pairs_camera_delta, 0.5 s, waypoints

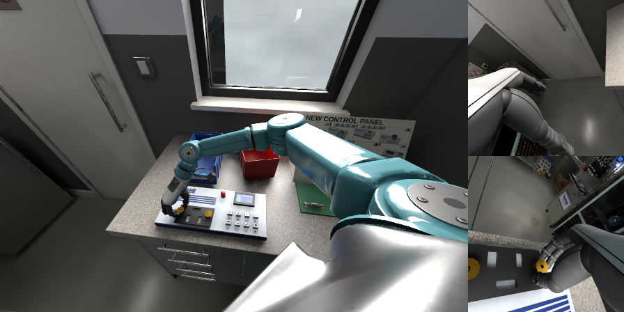R -189 188 558, 1 74 67, -71 47 -52, 17, tips 15 31 124, 23 64 125, 6 62 124. L -485 141 163, 0 75 66, 60 53 -60, 96, tips 15 12 123, 21 -106 124, 4 -106 125. Base. Head -37 41. Camera 565, 0 -75 -66

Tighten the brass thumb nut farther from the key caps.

R: position x=-1 y=+1 z=-1 rotation rx=-0.3 ry=+22.2 rz=+20.1 grip=-15 thumb thumb_x=+2 thumb_y=+11 thumb_z=-3 index index_x=-1 index_y=-6 index_z=-1 middle middle_x=+0 middle_y=-6 middle_z=-2 | L: position x=-1 y=+1 z=+0 rotation rx=-0.1 ry=+0.0 rz=+0.0 | base forward=+0 left=+0 turn_left=+0.0
